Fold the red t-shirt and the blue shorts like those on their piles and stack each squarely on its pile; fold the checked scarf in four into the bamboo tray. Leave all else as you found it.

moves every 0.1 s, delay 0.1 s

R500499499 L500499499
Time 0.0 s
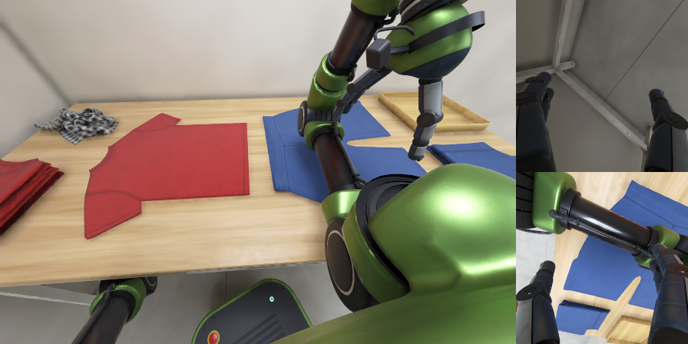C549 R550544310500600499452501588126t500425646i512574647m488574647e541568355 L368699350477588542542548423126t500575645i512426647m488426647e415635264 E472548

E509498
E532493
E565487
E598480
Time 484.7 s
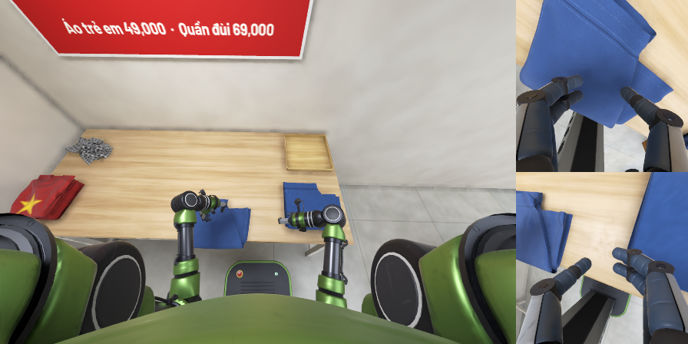C558 R530697306461587532590529532028t500477646i512522647m488522647e548652211 L447705314500600500586500551053t500536645i512465646m488465646e448655221 E500557

B497504500
B491510500
B485518500
B479525500
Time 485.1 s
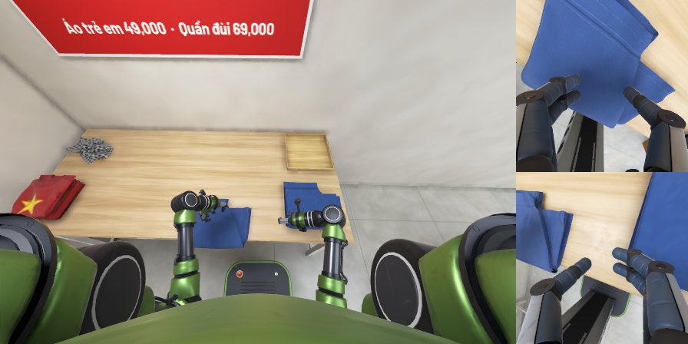C558 R530697306461587531590529532028t500477646i512522647m488522647e546652209 L446705314500600500586501551057t500538646i512463647m488463646e446655219 E500557

L496499497500500499500 B473532500
L497500498 B468537501
B464542501
B460546500
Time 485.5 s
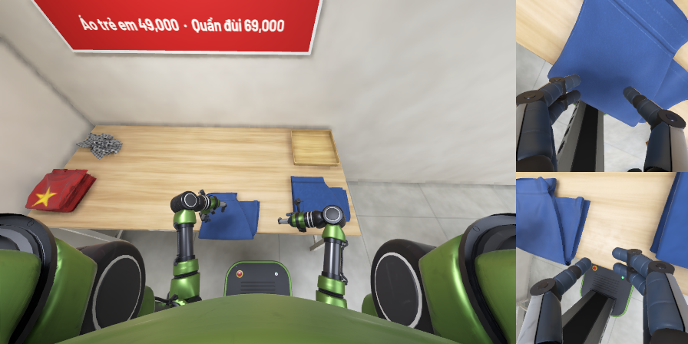C558 R530697306461587532590529532028t500477646i512522647m488522647e547652210 L446705314500600500586500551057t500538646i512463647m488463646e447655220 E500557

B458549500
B457551500
B456552501
B455552501
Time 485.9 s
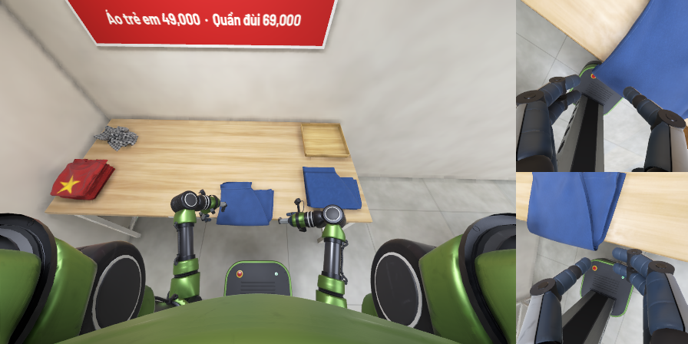C558 R530697306461587532590529532028t500477646i512522647m488522647e548652211 L447705314500600500586500551057t500538646i512463647m488463646e447655221 E500557

B456551500
B459549500
B462545500
B465540501
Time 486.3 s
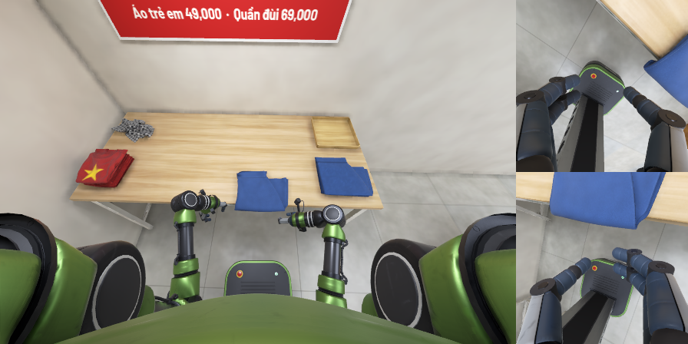C558 R530697307461587532590528532028t500477646i512522647m488522647e548652211 L447705315500600500586500551057t500538646i512463647m488463646e448655222 E500557

B470535501
B475529500
B481523500
B487516500
